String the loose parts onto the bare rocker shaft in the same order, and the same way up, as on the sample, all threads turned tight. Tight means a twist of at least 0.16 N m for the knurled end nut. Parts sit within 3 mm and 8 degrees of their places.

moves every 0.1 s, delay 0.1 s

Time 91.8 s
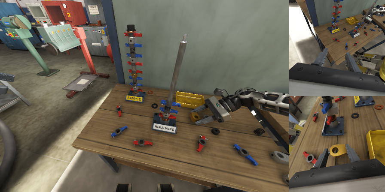C541 R565600321423564500500500600054e627536258 L411539305563564543556500417056e377515210 E500542

R494444500500502500500
R491445500500502500500
R489445501500502501500
R488445501500503501500e499487500
R487446500500503501500e499485500
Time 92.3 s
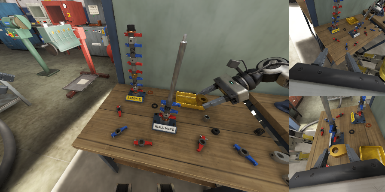C541 R561570321424565503504500600055e629530253 L411539305563564543556500417056e377515210 E500542

R486446500500503500500
R486446500500504500500
R486446500500504501500
R486446499500504501500
R487446499500504500500
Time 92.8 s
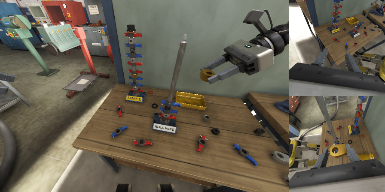C541 R553540321424565508511500599055e627522255 L411539305563564543556500417056e377515210 E500542

R486446499500504500500e491477510
R481448500501504501500e488473511
R476452500501503501500
R465466501500503501500
R458481503500503500500
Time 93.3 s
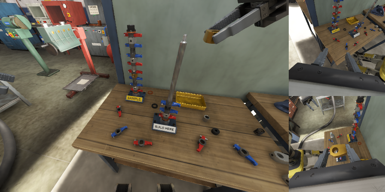C541 R544512321425564514518500598055e622510261 L411539305563564543557500418056e377515210 E500542

R463495503
R475502502
R488504501
hold
hold
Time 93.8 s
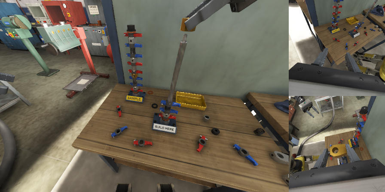C541 R528508323425565516520500598054e615504268 L411539305563564543557500418056e377515210 E500542

hold
R501505500
R501511500
R500514500
R500515500
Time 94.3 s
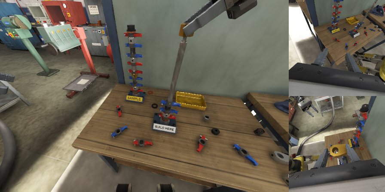C541 R528512323425565516520500598054e616505268 L411539305563564543557500417056e377515210 E500542

R501518500e505505496
R501522499
R501530500
R501538500
R501543500
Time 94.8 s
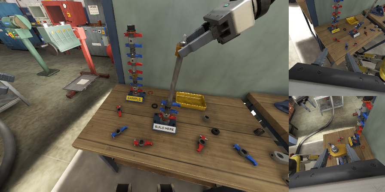C541 R528525323425564516520500598054e619509267 L411539305563564543556500417056e377515210 E500542

R501544500
R501544500e505512497
R501543500
R501543500
R501544500
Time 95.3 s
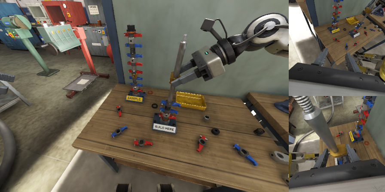C541 R528549323425564516520500598054e622518266 L411539305563564543556500417056e377515210 E500542

R501542500
R501538500
R501529500
R501519500500500500516
R501510500
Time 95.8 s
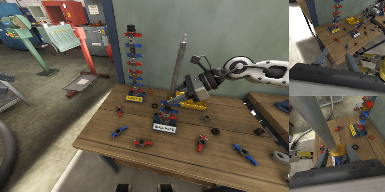C541 R528569322425564515520500598055e623525267 L411539305563564543557500418056e377515210 E500542

hold
hold
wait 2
R508493498
R518485496
R528478492500498500500
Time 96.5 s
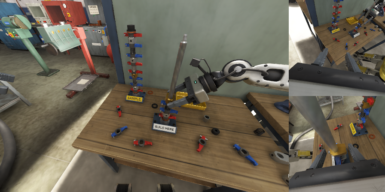C541 R529570322425564516520500598070e623526265 L411539305563564543557500417056e378515210 E500542

R533477487500496500500
R531487474500491499500
R524501462500487498481
R507515459499487498500
R490525461499489499500
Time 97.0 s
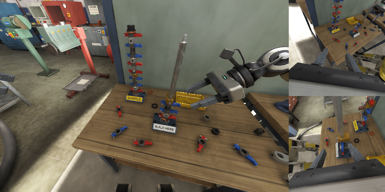C541 R544562311425565507509499600062e630529250 L411539305563564543556500417056e377515210 E500542

R475529469500493499500e498501503
R466528477500497500500e496499515
R460525483500500500500e493499525
R457525487499502501500e488498534
R455523491500503501500
